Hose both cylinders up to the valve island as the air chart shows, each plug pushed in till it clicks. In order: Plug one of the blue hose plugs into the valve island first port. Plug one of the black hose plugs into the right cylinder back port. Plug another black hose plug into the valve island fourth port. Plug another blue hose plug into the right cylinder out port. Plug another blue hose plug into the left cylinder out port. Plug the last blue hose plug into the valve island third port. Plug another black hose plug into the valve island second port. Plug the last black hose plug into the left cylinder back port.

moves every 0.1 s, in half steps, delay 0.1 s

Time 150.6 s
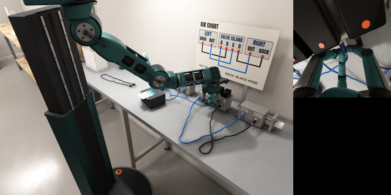C533 R577664475507599508475510404008t500493649i518511654m493504650e503600442

Rt500498499i500500499m499501499
Rt500498499i501501499m498501499
Rt500492501i502501499m493504501
Rt500489503m492504502
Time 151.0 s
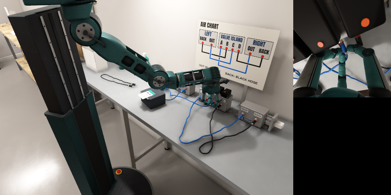C533 R576664475507599508475510404011t500491648i520511653m491505650e503600442

Rt500486504i500500499m493504502
Rt500487504i498499500
Rt500489503m497502501
Rt500491503i498499500m496502502
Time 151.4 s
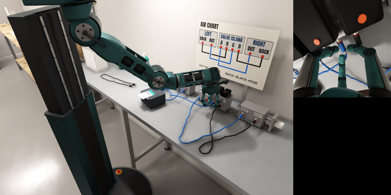C533 R576664474507599508475510404024t500481651i520512653m485509651e503600442

R506498508498500499500
Rm495503502
R501488504t500489501i504502500m489506502
R492470498t500489500m488507502
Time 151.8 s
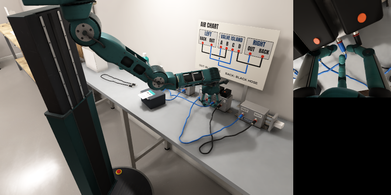C533 R576663474508599509476510404026t500476653i519511653m484509652e502601442

R483454487t500491500m489507502
R473442477t500495499m491505501
R473454477t500504499m500500499
R485476487t500507499m504498499
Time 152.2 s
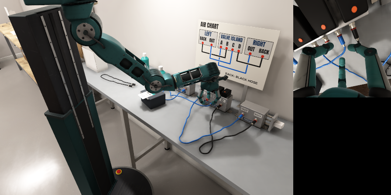C533 R573655472508599508475510404045t500466654i522513653m473516654e498605440

Rt500507499m505497499
hold
Rt500502500
hold
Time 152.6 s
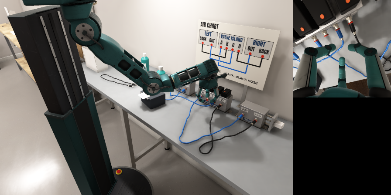C533 R571653470508599508475509404037t500473652i523513653m476514652e497606440

R497498503500502500500t500502500i497498500m502499500
R482498520499514502500t500507500i492495500m507496500
R465500542499528504500t500511500i495497500m510494500
R448502564498540506500t500505500i495497500m504497500
